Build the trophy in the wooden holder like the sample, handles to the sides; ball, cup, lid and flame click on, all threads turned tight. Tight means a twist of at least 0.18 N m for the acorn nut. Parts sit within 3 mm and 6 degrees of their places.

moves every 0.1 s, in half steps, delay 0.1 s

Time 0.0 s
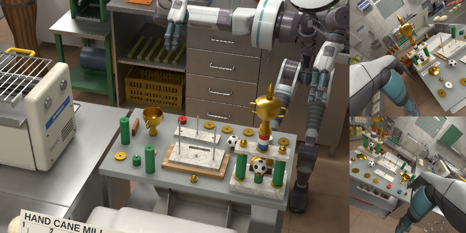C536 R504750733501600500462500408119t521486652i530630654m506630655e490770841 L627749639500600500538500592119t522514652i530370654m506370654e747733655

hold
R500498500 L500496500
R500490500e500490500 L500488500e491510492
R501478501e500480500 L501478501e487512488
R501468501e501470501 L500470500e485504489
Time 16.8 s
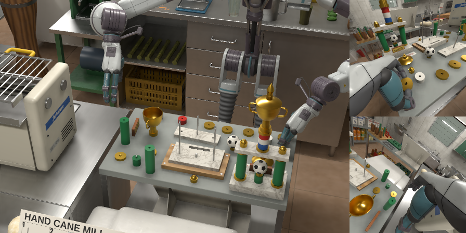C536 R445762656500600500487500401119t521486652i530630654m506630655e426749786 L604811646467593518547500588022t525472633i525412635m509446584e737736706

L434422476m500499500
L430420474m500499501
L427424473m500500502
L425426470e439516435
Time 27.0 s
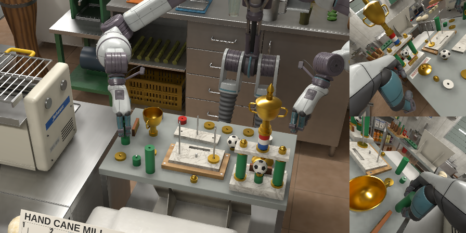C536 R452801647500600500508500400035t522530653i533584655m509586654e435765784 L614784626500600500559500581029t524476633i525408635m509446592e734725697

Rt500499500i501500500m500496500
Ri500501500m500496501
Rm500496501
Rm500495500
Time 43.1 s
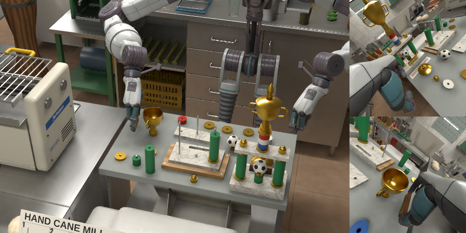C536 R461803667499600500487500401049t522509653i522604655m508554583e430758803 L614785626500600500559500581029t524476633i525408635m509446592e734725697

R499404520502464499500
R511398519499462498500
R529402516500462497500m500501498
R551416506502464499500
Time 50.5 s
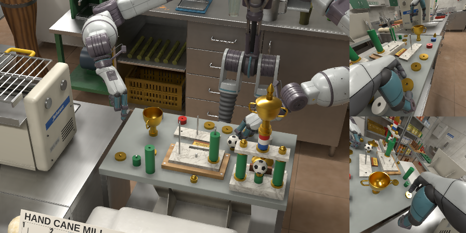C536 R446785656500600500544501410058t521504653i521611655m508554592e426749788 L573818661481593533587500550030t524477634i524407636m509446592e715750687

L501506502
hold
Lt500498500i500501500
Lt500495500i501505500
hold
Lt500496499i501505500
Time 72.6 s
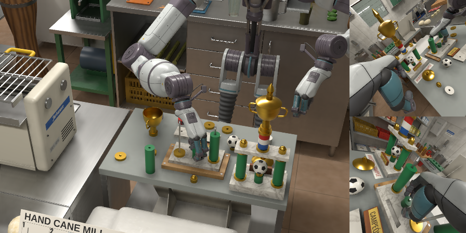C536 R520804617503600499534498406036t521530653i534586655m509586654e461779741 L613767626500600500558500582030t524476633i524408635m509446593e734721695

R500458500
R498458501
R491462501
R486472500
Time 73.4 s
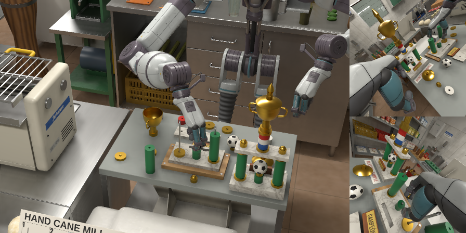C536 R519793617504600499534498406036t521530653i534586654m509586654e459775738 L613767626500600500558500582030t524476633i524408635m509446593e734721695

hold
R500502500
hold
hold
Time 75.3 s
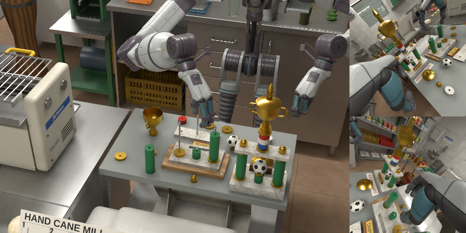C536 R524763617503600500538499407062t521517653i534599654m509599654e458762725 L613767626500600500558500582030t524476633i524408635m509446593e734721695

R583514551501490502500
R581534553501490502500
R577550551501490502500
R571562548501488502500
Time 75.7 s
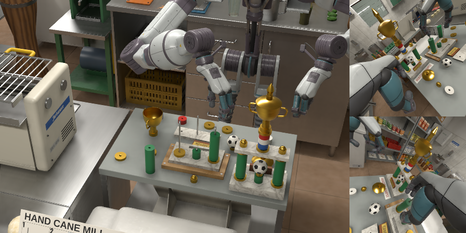C536 R541765627501600500545499411062t521517653i534599654m509599654e462766725 L613767626500600500558500582030t524476633i524408635m509446593e734721695

R559574539501488502500
R546584531500490500500
R532584521500494500500
R518574512
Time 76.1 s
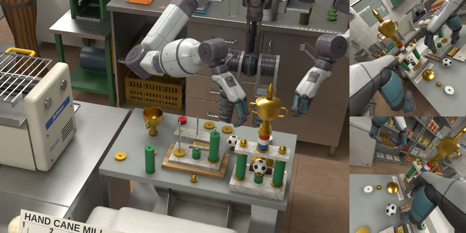C536 R555780636500600500552500414062t521517653i534599654m509599654e466775729 L613767626500600500558500582030t524476633i524408635m509446593e734721695

R509556506
R502540503
R501524502
R500514500
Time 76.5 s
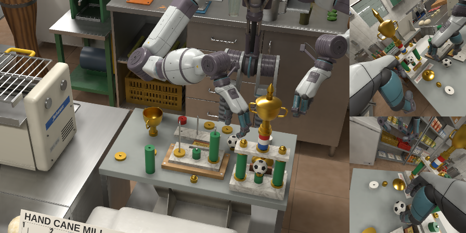C536 R557793638500600500553500415062t521517653i534599654m509599654e468780734 L613767626500600500558500582030t524476633i524408635m509446593e734721695

hold
hold
hold
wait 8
R498516501
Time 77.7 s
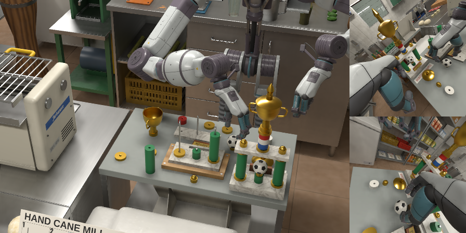C536 R557795638500600500553500415062t521517653i534599654m509599654e468781735 L613767626500600500558500582030t524476633i524408635m509446593e734721695

R498534501
R498548501
R498548501
R500538500
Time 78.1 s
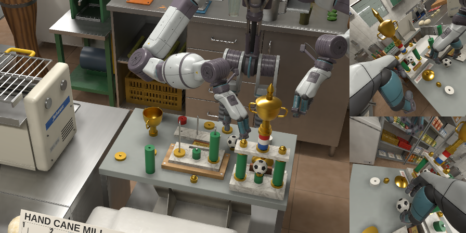C536 R557801638500600500553500415062t521517653i534599654m509599654e468783738 L613767626500600500558500582030t524476633i524408635m509446593e734721695

R500524500
R500512500
hold
hold
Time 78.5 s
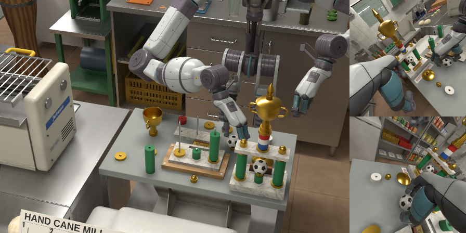C536 R557807638500600500553500415062t521517653i534599654m509599654e468785740 L613767626500600500558500582030t524476633i524408635m509446593e734721695

Rt500503500i500498500m500499500
Rt500507500i500495500m500496500
hold
Ri500495500m500496500
Rt500503500i500496500m500496500
Rt500503500i500495500m500496500
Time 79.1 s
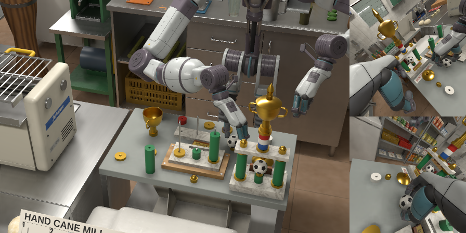C536 R557807638500600500552500415051t521523653i534594654m509595654e468785740 L613767626500600500558500582030t524476633i524408635m509446593e734721695

Ri500496500m500496500
Rt500503500i500496500m500496500
Rt500503500i500496500m500496500
Rt500499500i500501500m500496500
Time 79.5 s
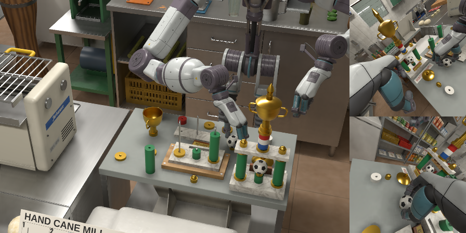C536 R557807638500600500552500415043t521526653i534589654m509590654e468785740 L613767626500600500558500582030t524476633i524408635m509446593e734721695

Ri500501500m500496500
Rt501508499i499496499m500498499
Rt502526494i499487497m499491497
Rt504540487i498480495m499484494
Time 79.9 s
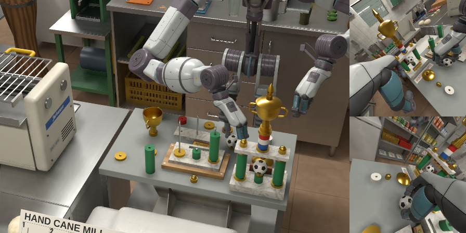C536 R557807638500600500552500415040t522527653i533587654m509587654e468785740 L613767626500600500558500582030t524476633i524408635m509446593e734721695

R500498500t504542485i498479494m499481493
R500488500i497477494m499480493
R498476501500502500500
R485460506500510500500t505541485
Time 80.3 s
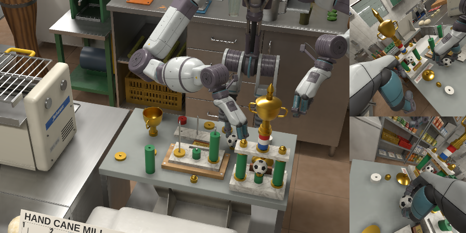C536 R557805638500600500552500415036t521530653i534586654m509586654e468785740 L613767626500600500558500582030t524476633i524408635m509446593e734721695

R465450513500518500500
R443440516500526500500
R427436515500530500500
R414436507500532500500
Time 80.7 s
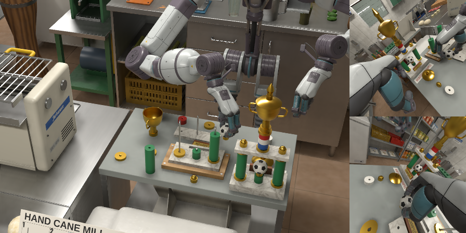C536 R548794641500600500539500408036t521530653i534586655m509586654e464782741 L613767626500600500558500582030t524476633i524408635m509446593e734721695

R411442495501532502500
R412452476501532502500e472468498
R418462457501532502500
R433482437500530500500
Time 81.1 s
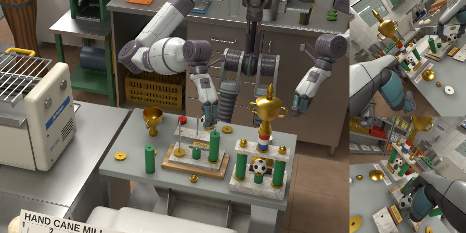C536 R529782638500600500516500401036t521530653i534586655m509586654e457777743 L613767626500600500558500582030t524476633i524408635m509446593e734721695

R454502425498528501500
R476518424500524503500
R493528431500520503500
R506528449498512501500
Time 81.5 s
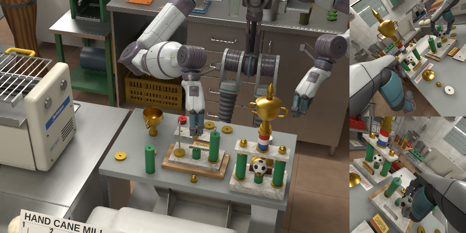C536 R520783623500600501496501400036t521530653i534586655m509586654e460775737 L613767626500600500558500582030t524476633i524408635m509446593e734721695

R508522470
R505512487
hold
hold
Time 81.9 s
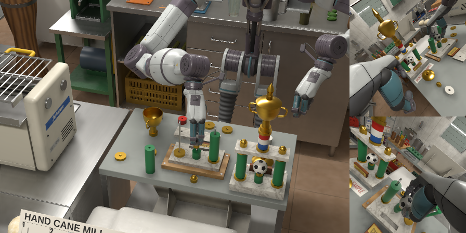C536 R521787617500600500492500400036t521530653i534586655m509586654e464776732 L613767626500600500558500582030t524476633i524408635m509446593e734721695

hold
hold
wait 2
R500506497
R501512494
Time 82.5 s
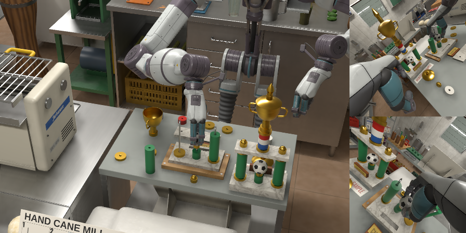C536 R521787617500600500493500400036t521530653i534586655m509586654e464776733 L613767626500600500558500582030t524476633i524408635m509446593e734721695

R502514496
R502512499
R500510500
R500510500
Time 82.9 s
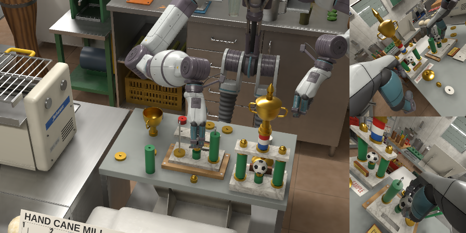C536 R521789616500600500493500400036t521530653i534586655m509586654e465777733 L613767626500600500558500582030t524476633i524408635m509446593e734721695

R499508498
hold
hold
hold
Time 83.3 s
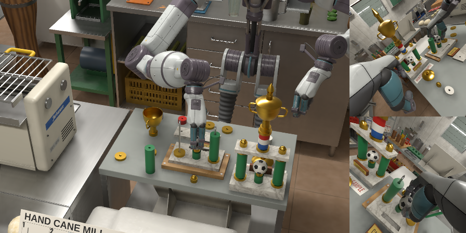C536 R521791616500600500493500400036t521530653i534586655m509586654e465777733 L613767626500600500558500582030t524476633i524408635m509446593e734721695

R500508500
R500516500
R500520500
R500528500
R500536497
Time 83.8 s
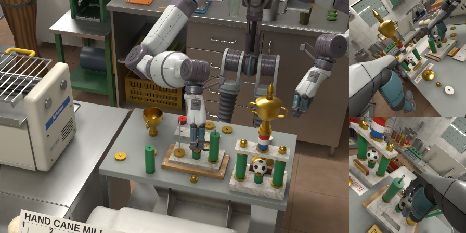C536 R521792616500600500493499400036t521530653i534586655m509586654e465778734 L613767627500600500558500582030t524476633i524408635m509446593e734721695

R500542497
hold
hold
hold
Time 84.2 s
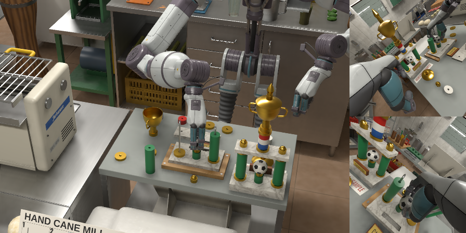C536 R521792617500600499492499400036t520530653i534586654m508586654e465778734 L613767627500600500558500582030t524476633i524408635m509446593e734721695

hold
R499530498
R499518498
R500510497
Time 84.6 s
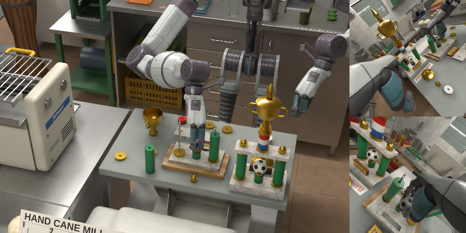C536 R521792617500600499492499400036t520530652i534586654m508586654e465778734 L613767627500600500558500582030t524476633i524408635m509446593e734721695

R500504497
R500502500
R500502500
hold
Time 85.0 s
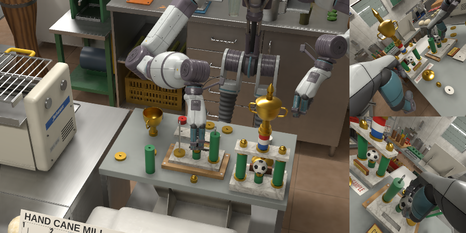C536 R521792616500600500493500400036t520530653i534586654m508586654e465778734 L613767626500600500558500582030t524476633i524408635m509446593e734721695

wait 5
R500504500
R500506500
Re496496501
hold
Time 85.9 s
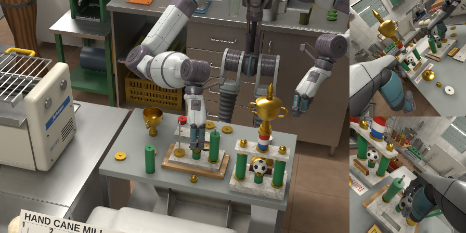C536 R521792616500600500493500400036t520530653i534586655m508586654e465778734 L613767626500600500558500582030t524476633i524408635m509446593e734721695

hold
hold
Rt502522495i499489498m500490497
Rt501500500i500499500m500499500
Rt500499500i500501500m500501500
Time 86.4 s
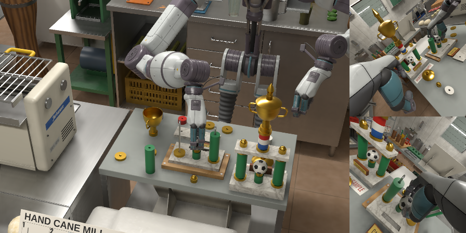C536 R521792616500600500493500400037t520529653i534586655m508586654e465777734 L613767626500600500558500582030t524476633i524408635m509446593e734721695

hold
Rt500501500i500501500m500501500
Rt500500499i500501500m500501500
Rt500496500i500505500m500505500
Rt501492500i499509500m500509500
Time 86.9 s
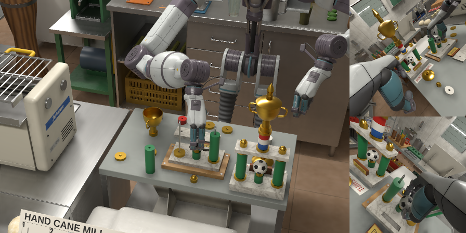C536 R521792616499600500493500400042t520526652i534589655m508588654e465777734 L613767626500600500558500582030t524476633i524408635m509446593e734721695

Rm501510500
Rt501498500i500502499m501503500
Ri500498499m500498500
R500500500i500498500m500497500
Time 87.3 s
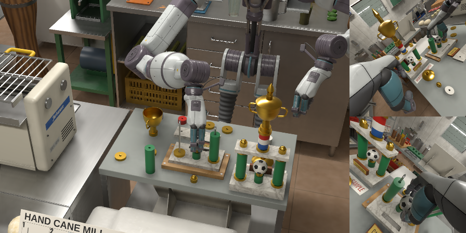C536 R521792616499600500493500400056t521520653i533595654m509597654e465777734 L613767626500600500558500582030t524476633i524408635m509446593e734721695

R500492500
R500476500
R500460500
R500450503
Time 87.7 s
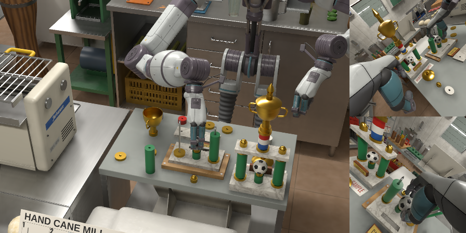C536 R521789616500600500493500400053t521521653i533594654m509595654e464777733 L613767626500600500558500582030t524476633i524408635m509446593e734721695

R500454503
R500468500
hold
R502510499
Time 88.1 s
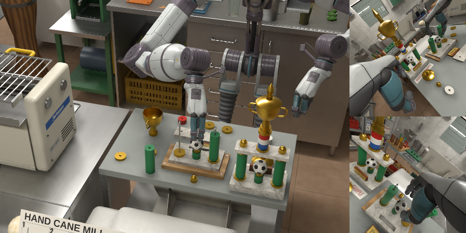C536 R521780616500600500493500400053t521521653i533594654m509595654e464773730 L613767626500600500558500582030t524476633i524408635m509446593e734721695

R502520499
hold
hold
hold
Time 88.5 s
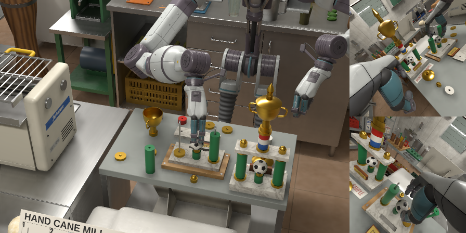C536 R521782616500600500493500400053t521521653i533594654m509595654e464774730 L613767626500600500558500582030t524476633i524408635m509446593e734721695

hold
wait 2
R500498500
hold
hold
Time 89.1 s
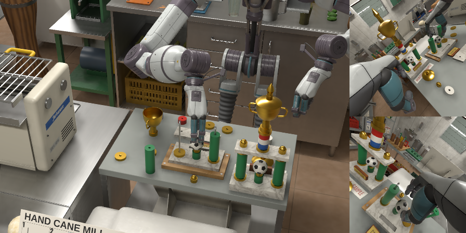C536 R521782616500600500493500400053t521521653i533594654m509595654e464774730 L613767626500600500558500582030t524476633i524408635m509446593e734721695

hold
Rt500501501
Rt500497501i499505501m499494498
Rt500486502i496517502m498476485
Rt500474501i494526501m498467465
Rt500471498i493528497m500469448
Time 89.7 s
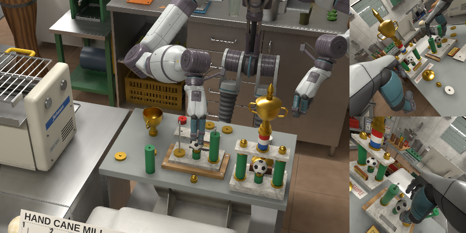C536 R521782616500600500493500400059t521512655i531606657m507577644e464774730 L613767626500600500558500582030t524476633i524408635m509446593e734721695

Rt500480497i492518496m501484462
Ri495508497m501497479
Ri497502499m501500491
hold
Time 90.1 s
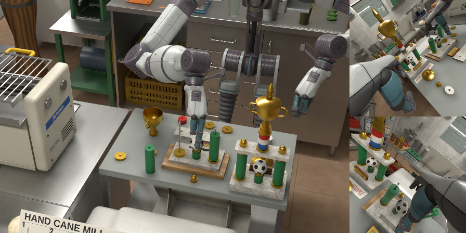C536 R521782616500600500493500400085t521487652i522629653m508555597e464774730 L613767626500600500558500582030t524476633i524408635m509446593e734721695

hold
hold
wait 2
R500490500500494500500t500507501i499490502
R498476501500488500500t500511501i499489502
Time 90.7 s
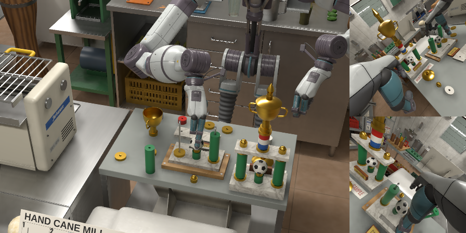C536 R521782616500600500493500400085t521487652i522629653m508555593e464774730 L613767626500600500558500582030t524476633i524408635m509446593e734721695

R499462506499480498500t500508501i500491501
R498456511500472497500t500505500i500495500
R493454525500466497500t500501500i500499500
R488460538500464497500t500512501i500490501m500500498
